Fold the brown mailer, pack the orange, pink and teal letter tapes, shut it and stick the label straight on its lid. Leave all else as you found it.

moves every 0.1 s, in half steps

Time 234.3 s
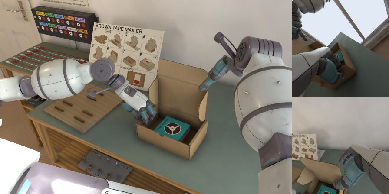C537 R551619426447581527555509583067t521513653i530601655m506601654e544595279 L491665430521597511418511557003t521455653i528432654m505431654e349622430

Rt500502500
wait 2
R493484505492500486500 Lt501486496i501510496m501505498
R485468505487500473500 L498512502t499500500i500501500m500501500
R481456507483498469500e518460524 L498510502t500501500i500499500m500499500
R483462505483498469500
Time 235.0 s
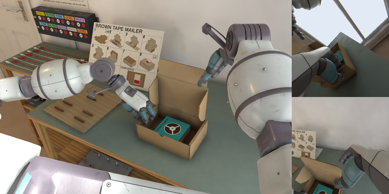C537 R549614426460589520556507583066t521515653i530601655m506601654e547590282 L491665430521597511418511556006t520457653i529430655m505429655e349622430

R485460505483498469500 L498504502t501500499i500500499m500499499
R483462505483498469500 L498492500t500501500i500499500
R481460505483498469500 L495464493t500505500i499495500m500495500
R481460507483498469500 L493436482502500498500t501509500i500490500m500491500
R481462507483498469500 L493438462509504497500t501511500i501488500m501489500
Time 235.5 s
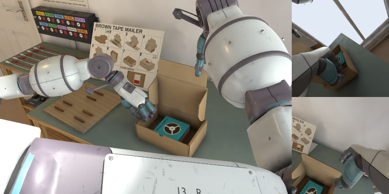C537 R546603427487599506556502583066t521515653i530601655m506601654e549582292 L490658429521597512418511556017t521462653i528425654m505424654e347620431

R482468509483498470500 L495462438517508497500t501510500i501488500m501489500
R487478524483500481500 L500486419523512496500t500510500i501489500m501489500
R494486544483500491500 L506502410528516493500t500510500i501490500m500489500
R500500567483500503500 L517520420524516492500t500511500i501490500m500489500
R501510584485502514500 L526534436519512493500t500511500i500490500m500490500
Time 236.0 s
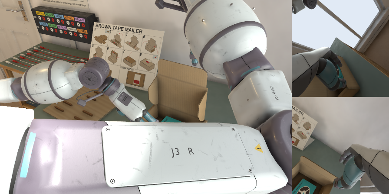C537 R544598435501600491557507582066t521515653i530601655m506601654e548578311 L491654410529591529425502567051t521478653i530407654m506406654e348623429

R500518587487504518500e474490599 L535548453514510492500t500507500
R498526577489502516500e473490584 L541556463508510491500i500496500
R495536550492502513500 L537552476505508495500
R487542524495502507500 L531538487505506495500
R481550503495500503500 L518530499
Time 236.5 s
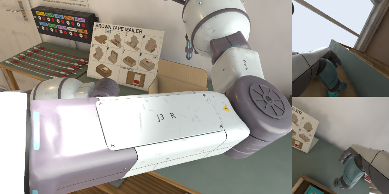C537 R542605451487597480556524579066t521515653i530601655m506601654e541577330 L501666402536587534431500572065t521485653i530400654m506400654e355629423

R477544492497500504500 L511520506
R477524480 L504508509
R473512469 L501504504
R469506458502500498500
R466504451505500497500
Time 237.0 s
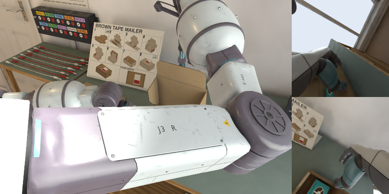C537 R535611445486597480556524579065t521515653i530601655m506601654e541582325 L502669403537586534431500572065t522485653i530400654m506400654e356629422

R463506447509500494500
R461508444512500492500e516514434
R463512447512500492500
R464514451511500494500
R467518457511500494500
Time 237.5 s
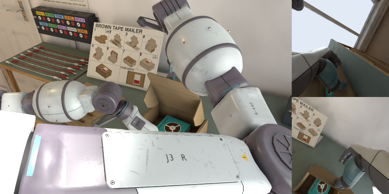C537 R526613431494599491558511581064t521516653i530601655m506601654e545587308 L502669403537586534431501572065t522485653i530400654m506400654e356629422

R473520460512500492500t500499501
R472522462510498492500 Lt500500501
R472522462509498494500
R476520465509500494500t500498500
R479518470509500496500e503506460 Lt499500500
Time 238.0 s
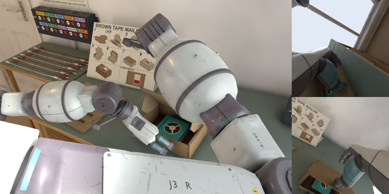C537 R519618422501600501558498582064t521517654i530601655m506601654e545591295 L502669403537586534431501572064t522485654i530400654m506400654e356629422

R485512479507500497500t500497500
R492508488
hold
R500502500500500500500
R500502500t500497499 Lt498500499
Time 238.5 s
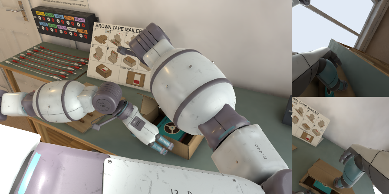C537 R517620419503600504558495581064t521516654i530601655m506601654e546591291 L502669403537586534431501572064t522484654i530400654m506400654e356629422

Lt497500499
hold
hold
hold
R498500498
Lt497501500
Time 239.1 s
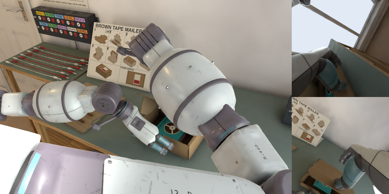C537 R517620418503600504558495581065t521515653i530601655m506601654e546591291 L502669403537586534431501572064t522484653i530400654m506400654e356629422

Rt500498501
hold
hold
hold
R496512491503500496500t500499500 L455496514496496497500
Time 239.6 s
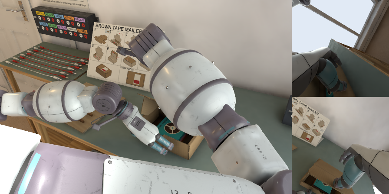C537 R517620418503600505558494581066t521515654i530601655m506601654e546591291 L502669403537586534431501572065t520485653i530400654m506399654e356629422

R489522482507500493500 L407492530493494495500t499500501
R484526477509500494500 L387486542489492496500t501500500
R484524477511502494500 L393478552482488499500t502500500
R486530477512502492500 L401474563475486502500
R488538475512500492500 L406470568469486504500t501500500
